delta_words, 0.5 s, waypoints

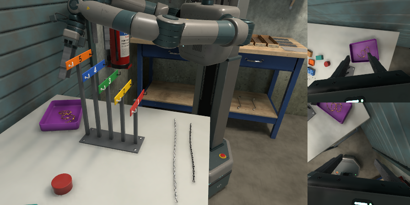R -250 269 1084, 0 100 0, -58 0 82, 128. L -334 324 798, -25 91 -34, -14 31 94, 70. Camera 1303, 1 48 88, 100 -3 0

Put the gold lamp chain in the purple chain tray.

R right 0 tipaway 0 L right 1 up 8 away 1 tipaway 0
